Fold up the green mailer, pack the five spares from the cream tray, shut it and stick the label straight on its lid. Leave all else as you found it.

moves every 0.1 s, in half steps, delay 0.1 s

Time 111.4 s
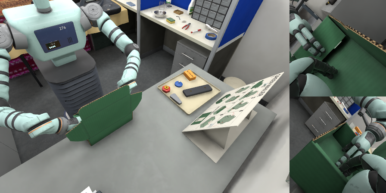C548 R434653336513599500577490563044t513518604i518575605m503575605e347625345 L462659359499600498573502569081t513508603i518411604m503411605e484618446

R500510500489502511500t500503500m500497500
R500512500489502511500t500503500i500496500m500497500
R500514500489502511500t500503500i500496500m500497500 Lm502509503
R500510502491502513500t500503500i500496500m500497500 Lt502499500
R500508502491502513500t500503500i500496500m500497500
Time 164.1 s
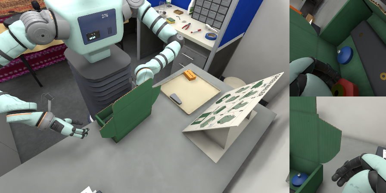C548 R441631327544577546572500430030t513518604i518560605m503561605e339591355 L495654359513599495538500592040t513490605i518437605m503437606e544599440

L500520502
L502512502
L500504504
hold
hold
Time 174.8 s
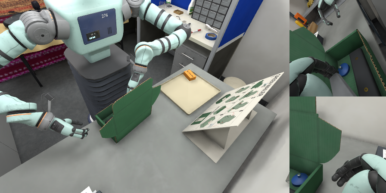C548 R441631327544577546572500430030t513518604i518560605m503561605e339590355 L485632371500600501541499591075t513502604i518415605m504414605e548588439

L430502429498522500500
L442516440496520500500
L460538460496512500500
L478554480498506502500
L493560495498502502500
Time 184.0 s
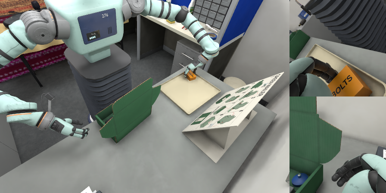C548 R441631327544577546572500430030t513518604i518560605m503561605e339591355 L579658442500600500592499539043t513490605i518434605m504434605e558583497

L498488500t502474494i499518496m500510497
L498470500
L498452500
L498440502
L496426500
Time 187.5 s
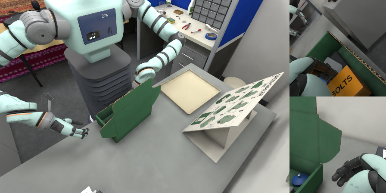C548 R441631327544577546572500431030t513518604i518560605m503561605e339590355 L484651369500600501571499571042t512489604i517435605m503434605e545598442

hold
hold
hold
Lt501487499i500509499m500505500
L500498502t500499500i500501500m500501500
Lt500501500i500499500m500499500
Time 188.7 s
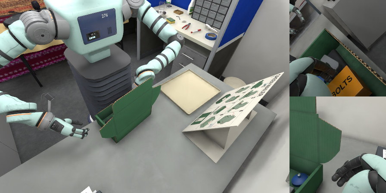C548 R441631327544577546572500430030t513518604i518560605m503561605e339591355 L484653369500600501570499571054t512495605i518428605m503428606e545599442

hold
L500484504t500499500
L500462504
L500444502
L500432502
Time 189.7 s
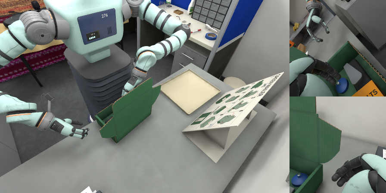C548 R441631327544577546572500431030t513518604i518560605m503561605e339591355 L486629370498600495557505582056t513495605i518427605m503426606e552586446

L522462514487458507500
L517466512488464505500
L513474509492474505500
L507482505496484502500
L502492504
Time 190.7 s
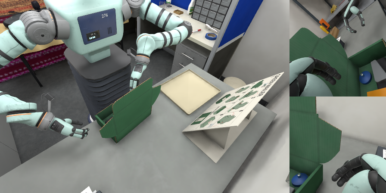C548 R441631327544577546572500431030t513518604i518560605m503561605e339591355 L492620372496599484525517595056t513495605i518427605m503426606e554587451

B481481506
B472472508
B465466510
L488494501 B460461512
B458458513
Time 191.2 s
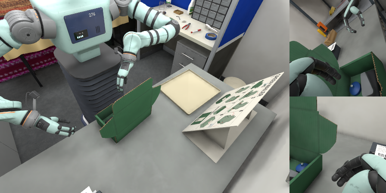C548 R422631329543577548574500433030t513518604i518560605m503561605e319590354 L471620377497599483522517596056t513495605i518427605m503426606e531587457

B459459512
B462463511
B468469510
B476477507
B485486504
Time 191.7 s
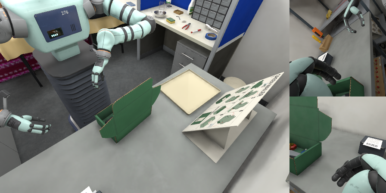C548 R399631331541577549577500436030t513518604i518560605m503561605e297591351 L446620380498599484518517597056t513495605i518427605m503426606e504587464

hold
hold
hold
hold
hold
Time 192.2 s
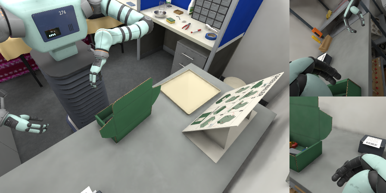C548 R400631331540577550577500436030t513518604i518560605m503561605e295591351 L447620380497599484518517597056t513495605i518427605m503426606e502587464

hold
hold
hold
hold
hold
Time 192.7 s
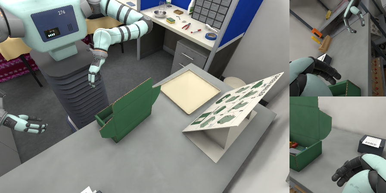C548 R399631331541577550577500436030t513518604i518560605m503561605e295591352 L446620380497599484518517597056t513495605i518427605m503426606e502587464

R498500502 L498500502
R498512502e501494490 L498512502e502518498
R500528502e502492482 L500528502e506536495
R502536502e502504482 L500538502e507546491
R502532502e503506486 L502532502e509542491
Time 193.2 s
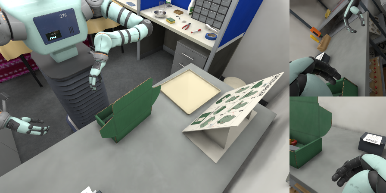C548 R399637331541577549577500436030t513518604i518560605m503561605e295590349 L446626380497599484518517597056t513495605i518427605m503426606e503594463

R500516504e501500490 L500518504e507528493
Re501494494 L498500504e502510496
hold
R496496504
hold
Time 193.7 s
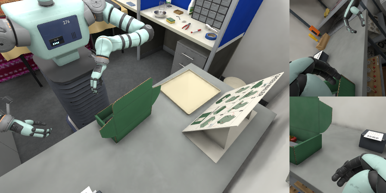C548 R399640331541577549577500436030t513518604i518560605m503561605e295589348 L446628380498599483518517597056t513495605i518427605m503426606e504598462

hold
R521496512498502502500t500501500 L518482494498490500500t500496500i500504500m500504500
R545492526496504504500t500507499i500496500m500498500 L537460486496480500500t500490500i500510500m500510500
R566488536494506505500t500502500i500499500e543524470 L552444479496472498500t500497500i500502500m500501500
R581486542493508507500t500506499i500497499e555558470 L562434474494464499500t500489499i500506499m500503499
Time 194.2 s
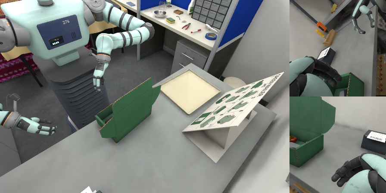C548 R408639335540579547575501434025t513522604i518558605m503560605e301591343 L453621377500598482505518598044t513489605i518433605m503432606e505593461

R587484544493508507500t500498500i500501500m500499500e574578472 L567426471494462499500t500498500i500504500m500504500
R589484543493510507500 L567426471494462499500t500496500i500505500
R589482545493510507500i500501501 L567424469494460497500t500501500i500500501m500502500
R589482545492510505500 L567424469494460497500t501490498i500506499m500502499
R589484545491510507500 L567424471492460499500t500499500i500501500m500502500
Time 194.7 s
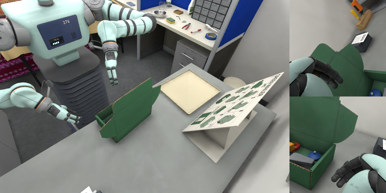C548 R433636347538584538569501428026t513520604i518559605m503559605e326610336 L472601367509597478469524592035t513484604i518437605m503436605e506579457

R587488546491508507500t500500501 L567426469492460499500t500495499i500505499m500503499
R578498540492508505500 L567428463494464497500t499503500i500498500m500501500
R562510534494506505500 L564436455494468497500t500503500
R534526521 L552460436496478496500t500503501
R509538507 L537486424498490498500
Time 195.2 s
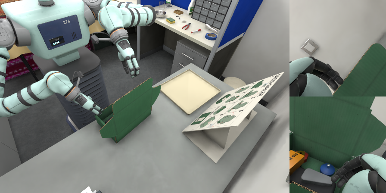C548 R451638356535588531565500424026t513520605i518559606m503559605e352618337 L491584354517596477442529576033t513483604i518438605m503438605e502568447

R498540500 L518518444498496498500
R496536500 L505540473
R498520502 L501546494
L500540504
L498522504
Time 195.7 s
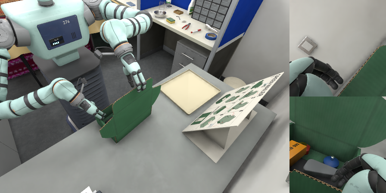C548 R451646356536588531565500424026t513520605i518559606m503559605e350622340 L494593346518596477441529575034t513484605i518438605m503438605e499574442

hold
L498498502
hold
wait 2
Rt500506500i500494500m500496501 Lt500494500i500504500m500504500
hold
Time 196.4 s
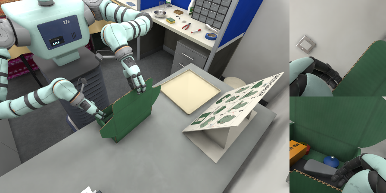C548 R451646355536588531565500424026t513520605i518558606m503559605e350622340 L494595346518596477441530575033t513484605i518438605m503438605e500575443

Rt500506500i500494500m500495500 Lt500494500i500504500m500504500
Rt500506500i500494500m500494500 Lt500495500i500504500m500504500
Rt500506500i500494500m500494500 Lt500496500i500504500m500504500
Rt500506500i500493500m500494500 Lt500496500i500504500m500504500
Rt500506499i500493499m500494499 Lt500495500i500504500m500504500
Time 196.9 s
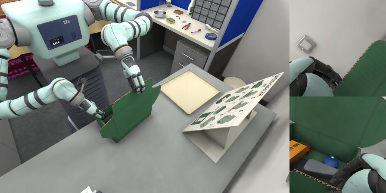C548 R451646355536588531565500424007t513530605i518548606m503550606e350622340 L494595346518596477441530575018t513475605i518444605m503444605e500575443

Rt500501499i500494499m500494499 Lt500495500i500504500m500504500
Rm500494499 Lt500495500i500504500m500505500
Rt501510497i499494498m500498499 Lt500495500i500504500m500505500
Rt502520492i499489495m500497497 Lt500495500i500504500m500505500
Rt503527488i499486492m501495496 Lt500495500i500504500m500505500
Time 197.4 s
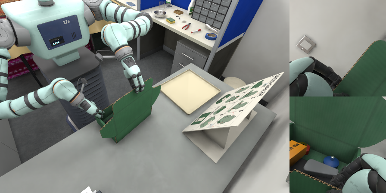C548 R451646355536588531565500424000t513532604i518543605m503544605e350622340 L494595346518596477441530575005t513468605i518450605m503451605e500575443

Rt503525489 Lt499496500i500505500m500505500
Ri498485493 Lt500499500i500499500m500505500
Rt503522490i500484493m500493497 Lt501490496i500505498m500502498
Lt502481491i499511495m501504496
Lt503475487i499515493m501507495
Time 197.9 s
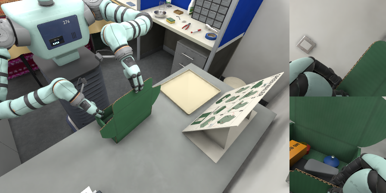C548 R451646355536588531565500424000t512534604i518543605m504545605e350622340 L494595346518596477441530575000t513465605i518453605m503454605e500575443

Lt502477489
R498498504 Li499515493
R498502504
R498504502 L495496507493500495500
L489498513485500487500
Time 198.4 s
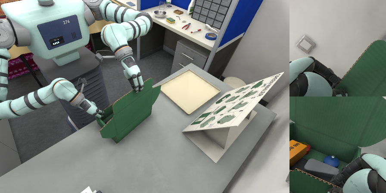C548 R451646356536588531565500424000t513534604i518543605m504545605e349622340 L493595347520595475441532575000t513463604i516453605m504454605e500575443

L486502518476500480500
L484504520474500479500
L484504520474500479500
L484506518472500479500e506530518
L486508518472500479500e504530516
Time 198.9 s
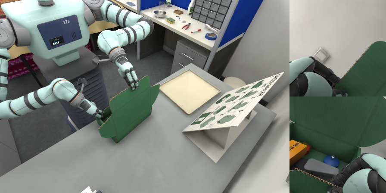C548 R451646356536588531565500424000t513534604i518543606m504545605e349622340 L489596350537580453451560563000t513463604i516452605m504454605e502583449

L485512516474500479500e499538514
L487516515474500479500e497540512
L489518513472500479500t502480490i500517492m500509495e495540513
L491522511472500479500e493540509
L493526511474500479500e493538507
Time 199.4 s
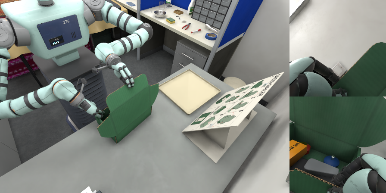C548 R451646356536588530565500424000t513534604i518543606m504545605e349622340 L486598354551556435466583544000t513462603i518451605m503453605e501593452

L493528509474500479500e490538505
L495530507474500479500t501483492m501511495e488536503
L496538504476500480500e486536501
Rt504522490i498484491m500493496 L498550504480500484500e484540500
L500554502487500489500e484536500
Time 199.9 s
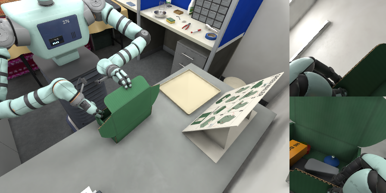C548 R451646356536588531565500424000t513534604i518543605m504545605e350622340 L484605356559528424483596522000t513462604i519452605m502452605e498603453

L504550498e486526497
R500502502 L504528498500500498500t502480490i498514494
L502496500
L502476500505500506500
L504466500511500511500
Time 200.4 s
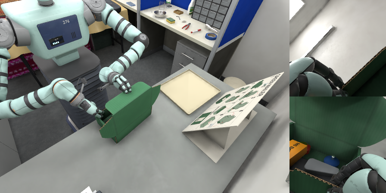C548 R451646356536588531565500424000t513534604i519543605m503545604e350622340 L484608356560524424485597519000t512464604i517454604m502454605e497605453

L506466497518500514500
L508468495522498516500e512466497
L508472495522500518500e512466495
L506474497520500516500e510470497
L504482500515500511500
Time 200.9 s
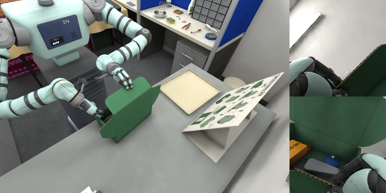C548 R451646356536588531565500424000t513534604i519543605m503545604e349622340 L485601354555547430471588537000t513464604i517453605m502454605e501597453

L502488502
hold
hold
hold
Rt502512496i498492497m500497499 Lt501489496i500508497m501505498
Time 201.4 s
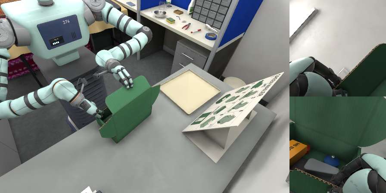C548 R451646356536588531565500424000t513534604i519543605m503545604e349622340 L486600354554550432470587540000t513463604i517453605m502454605e501596453

Rt500501500i500499500m500499500 Lt500501500i500501500m500501500
Rt500499500i500501500m500501500 Li500499500m500499500
Rt500499500i501501500m500502500 Lt500501500i500498500m500498500
Rt500498499i500502499m500502499 L498498502t500501499i500498499m500498499
Rt500498500i500502500m500503500 Lt500502500i500498500m500497500
Rt500491500i500510500m500509501 Lt500511500i500492500m500492500
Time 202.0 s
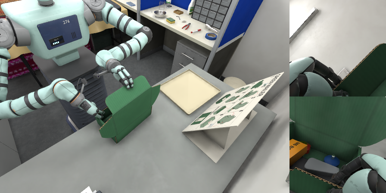C548 R451647356536588531565500424003t513531604i519546605m503547604e349622340 L486600354554550432470587539003t513466604i517450605m502452605e501596453

Rt500486500i500515500m500514501 Lt500516500i500486500m501488500
Ri499513500 Lt500514500i500489500m501489500
Li500495500
hold
hold
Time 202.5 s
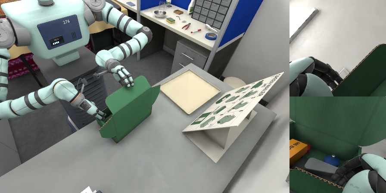C548 R451647356536588531565500424031t513518604i518561605m503561605e349622340 L486600354554550432470587539031t513482604i518438605m503438605e501596453

Lm501500500
R498496502
R498484502 L493488509502500502500
R500464500 L482472520504500504500
R497448494 L484468538509502507500
R494440484502500498500 L502476556513504511500e525478544
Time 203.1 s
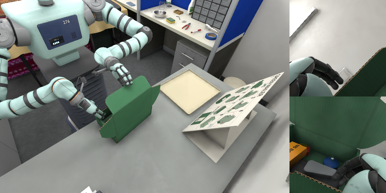C548 R451642355536588531565500424032t513517604i518561605m503562605e350620338 L483596357552553433468585542032t513483604i517438605m504438605e502596455

R486440465504498496500 L525494570515510511500e536462577
R476448440505498493500 L548510576517514510500e539450609
R470454423509498491500 L562520576518514516500e531442624
R467458417509496491500 L566524576519512524500e517434625
R471460414509496489500 L561520564520508534500e505434606
